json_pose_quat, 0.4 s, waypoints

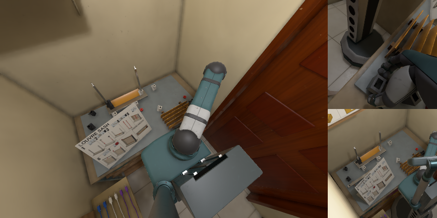R 313 -429 837, -13 -35 -93, -15 93 -33, 51, tips 15 14 124, 24 80 126, 6 80 125. Base. Camera -1 140 1695, 45 -25 -86, -49 -87 0
{"arm": {"position": [0.313, -0.429, 0.837], "rotation": [0.077, 0.062, -0.980, 0.172], "gripper": 0.051, "thumb": [0.015, 0.014, 0.124], "index": [0.024, 0.080, 0.126], "middle": [0.006, 0.080, 0.125]}, "base": [0.000, 0.000, 0.000]}

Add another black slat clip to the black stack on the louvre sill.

{"arm": {"position": [0.313, -0.429, 0.833], "rotation": [0.077, 0.062, -0.980, 0.173], "gripper": 0.026, "thumb": [0.015, 0.027, 0.124], "index": [0.024, 0.067, 0.126], "middle": [0.006, 0.067, 0.125]}, "base": [0.001, 0.000, -0.001]}
